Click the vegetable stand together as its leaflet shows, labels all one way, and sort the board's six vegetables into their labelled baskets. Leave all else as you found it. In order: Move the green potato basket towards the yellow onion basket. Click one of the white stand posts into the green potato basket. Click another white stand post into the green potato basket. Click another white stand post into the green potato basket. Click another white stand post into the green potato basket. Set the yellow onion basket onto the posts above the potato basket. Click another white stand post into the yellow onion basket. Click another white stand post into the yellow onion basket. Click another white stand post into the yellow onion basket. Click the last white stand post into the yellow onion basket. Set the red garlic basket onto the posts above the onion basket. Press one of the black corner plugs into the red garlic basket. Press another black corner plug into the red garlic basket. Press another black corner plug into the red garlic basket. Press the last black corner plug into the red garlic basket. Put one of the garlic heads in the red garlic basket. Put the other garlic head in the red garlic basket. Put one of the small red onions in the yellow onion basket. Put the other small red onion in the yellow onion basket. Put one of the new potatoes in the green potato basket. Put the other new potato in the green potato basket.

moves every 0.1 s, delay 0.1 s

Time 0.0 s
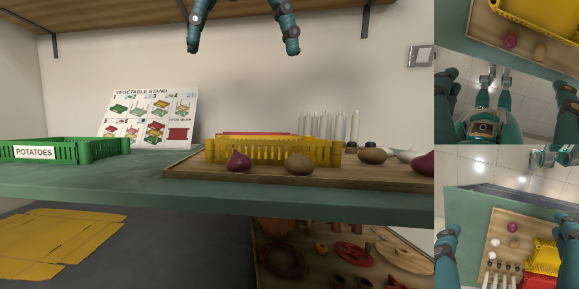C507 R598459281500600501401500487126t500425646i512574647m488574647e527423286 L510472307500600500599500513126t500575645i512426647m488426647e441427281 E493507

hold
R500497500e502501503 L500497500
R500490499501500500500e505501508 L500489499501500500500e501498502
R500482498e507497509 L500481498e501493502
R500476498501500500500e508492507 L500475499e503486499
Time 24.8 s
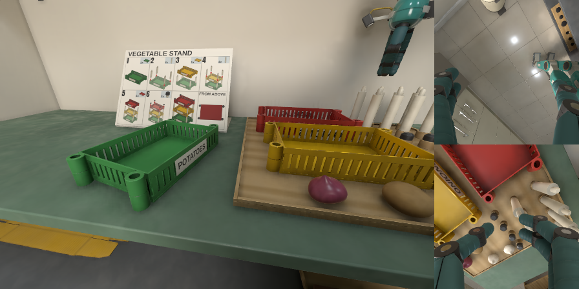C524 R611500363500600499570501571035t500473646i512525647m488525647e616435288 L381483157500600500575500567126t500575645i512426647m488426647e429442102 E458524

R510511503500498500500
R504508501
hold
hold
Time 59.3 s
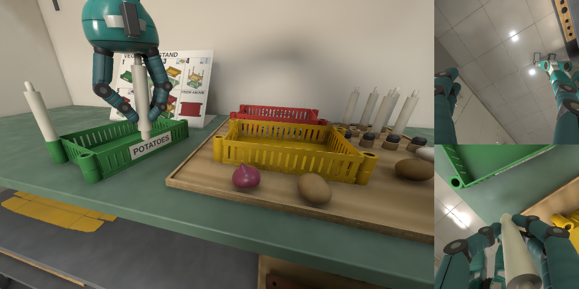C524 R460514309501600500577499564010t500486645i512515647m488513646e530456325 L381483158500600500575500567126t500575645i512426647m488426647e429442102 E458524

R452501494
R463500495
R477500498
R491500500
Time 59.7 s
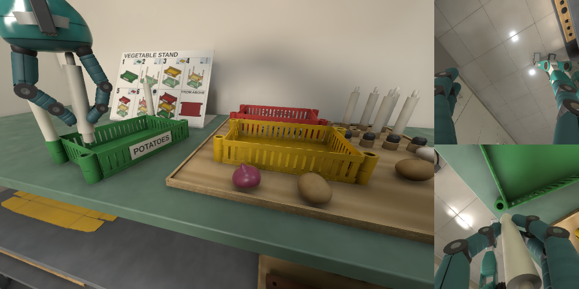C524 R441515306501600500576499564011t500486645i512515647m488513646e514457319 L381483157500600500575500567126t500575645i512426647m488426647e429442102 E458524

R499500500
hold
hold
hold
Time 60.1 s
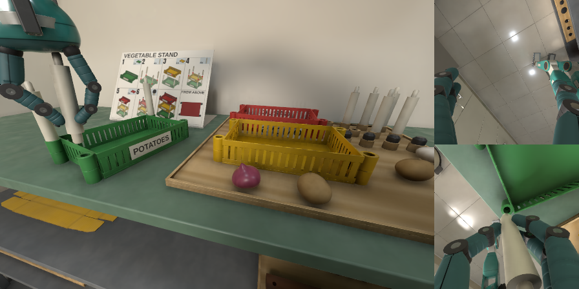C524 R440515306501600500576499564011t500486645i512515647m488513646e514457318 L381483157500600500575500567126t500575645i512426647m488426647e429442102 E458524

R498507501503500497500
R497514501506500495500
R497514500505500495500
R498510500503500497500
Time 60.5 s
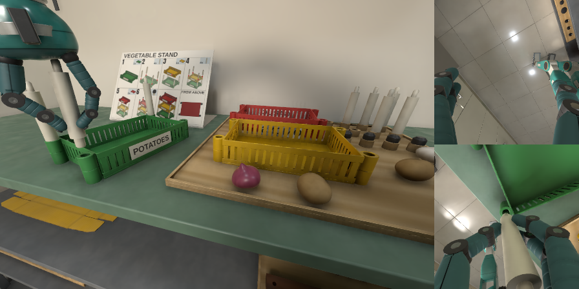C524 R439519306505600506576492564011t500486645i512515647m488513646e510459316 L381483157500600500574500567126t500575645i512426647m488426647e429442102 E458524

R499510500
R500511500
R501513500
R500514500
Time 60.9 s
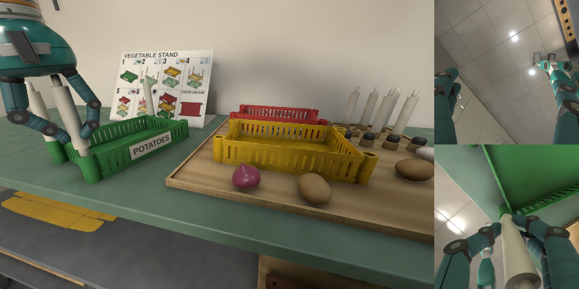C524 R439523306507599507576490564011t500486645i512515647m488513646e509461316 L381483157500600500575500567126t500575645i512426647m488426647e429442102 E458524

R500515500
R500514500
R500515500
R500513501t500526486i500477490
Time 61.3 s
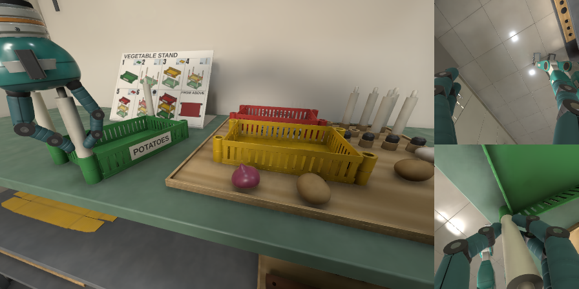C524 R439526307506599508576490564010t500488644i512516646m488513646e508463316 L381484157500600500574500567126t500575645i512426647m488426647e429442102 E458524

R500508501
R500502501
R500499501
R500496501
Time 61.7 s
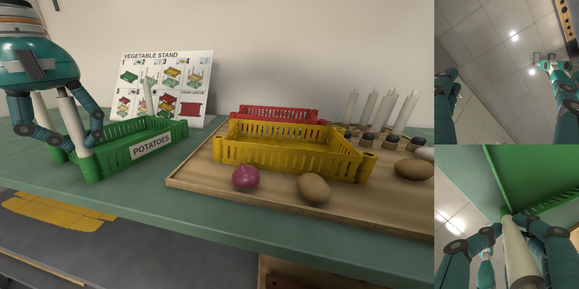C524 R439526306507599507576490564010t500487644i512516647m488513646e509462316 L381484158500600500575500567126t500575645i512426647m488426647e429442102 E458524

R500496500
R500496500
hold
hold
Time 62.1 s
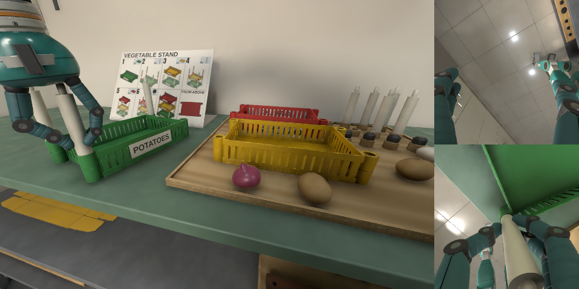C524 R439525306507599507576490564010t500487644i512516647m488513646e509461316 L381483157500600500575500567126t500575645i512426647m488426647e429442102 E458524

hold
R500502500t500520490i500482493m500484494
R500504500t500507497i500494498m500494498
R500504500t500499500i500501500m500501500
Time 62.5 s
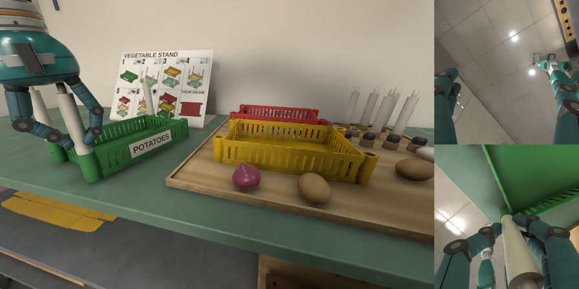C524 R439526306507599507576490564011t500487644i512516647m488514646e509462316 L381483157500600500575500567126t500575645i512426647m488426647e429442102 E458524

Rt500498500i500502500m500502500
Rt500497500i500503500m500503500
R502500500t500496500i500504500m500504500
R513494498499500499500t500489500i500509499m500510500
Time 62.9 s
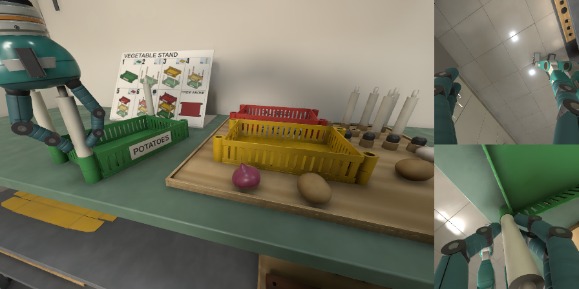C524 R440525306507599507576490564020t500482645i512520647m488518646e509462316 L381483157500600500575500567126t500575645i512426647m488426647e429442102 E458524

R527488496497499498500i500507499
R543487494495499496500t500493500m500506500
R555490492493499495500i500501500
R561491492492499494500
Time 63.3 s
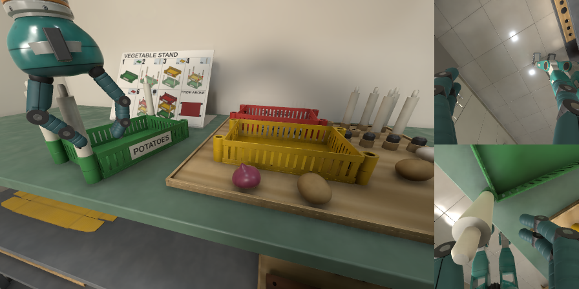C524 R457521304511599501575491566035t500474645i512526646m488525646e523459323 L381483157500600500575500567126t500575645i512426647m488426647e429442102 E458524

R562491492492499494500
R562491491492499494500e548491511
R562492491492499494500
R561491491492499494500
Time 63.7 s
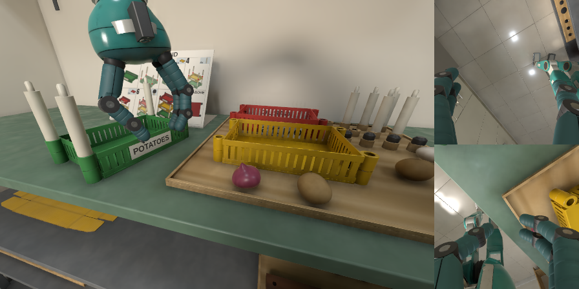C524 R484517300519598491573492568035t500473645i512526646m488525646e545456328 L381483157500600500575500567126t500575645i512426647m488426647e429442102 E458524

R561491492492499493500
R562491498492498493500
R561491506493498495500
R559492516498499500500
